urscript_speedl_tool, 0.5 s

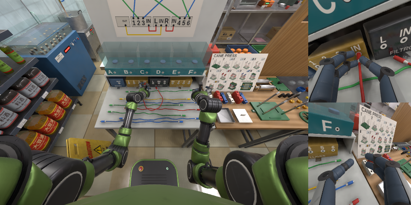R 330 515 475, 54 34 77, 83 -39 -40, 26, tips 0 -22 145, 12 21 147, -12 21 147. L -76 627 622, -2 27 96, 91 41 -10, 5, tips 0 8 144, 12 -20 147, -12 -9 144. Base. Head 0 55. Camera 1504, 0 82 58, 100 0 0

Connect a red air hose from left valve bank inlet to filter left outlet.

speedl(in_tool([0.000, -0.003, 0.005, 0.00, 0.00, 0.00]), a=5) # right
rq_move(202) # right
set_thumb([0.000, 0.000, 0.000]) # right
set_index([0.000, 0.000, 0.000]) # right
set_middle([0.000, 0.000, 0.000]) # right
speedl(in_tool([-0.008, 0.005, -0.029, 0.00, 0.00, 0.00]), a=5) # left
rq_move(255) # left
set_thumb([0.000, 0.000, 0.000]) # left
set_index([0.000, 0.000, 0.000]) # left
set_middle([0.000, 0.000, 0.000]) # left
set_base([0.003, 0.000, -0.001])
set_head([0.00, 0.00])
